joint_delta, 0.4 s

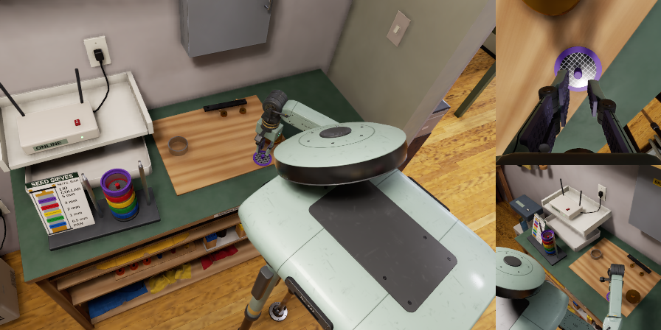R joints 103 96 -80 125 -78 95 -83, 523 -249 874, 0 1 -100, -96 -27 0, 23. Torso joints 618. Base. Camera -50 462 1975, 40 -44 -80, -64 -76 11

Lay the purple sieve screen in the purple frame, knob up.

R499497493499490496499500 B500500500
